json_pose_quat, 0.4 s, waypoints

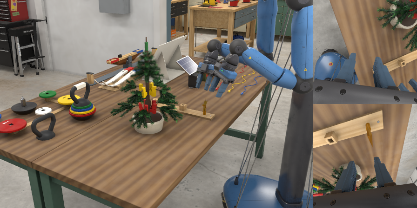R 410 -60 167, 31 37 -88, -79 62 -2, 40. L 381 162 223, 37 -7 -93, 49 -84 25, 40. Base. Camera 663 1576 763, -1 -92 -39, -100 1 -1
{"right": {"position": [0.410, -0.060, 0.167], "rotation": [0.225, -0.425, 0.871, 0.101], "gripper": 0.040}, "left": {"position": [0.381, 0.162, 0.223], "rotation": [0.085, 0.943, 0.274, 0.170], "gripper": 0.040}, "base": [0.000, 0.000, 0.000]}

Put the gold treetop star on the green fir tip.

{"right": {"position": [0.376, -0.075, 0.115], "rotation": [0.270, -0.469, 0.827, 0.155]}}
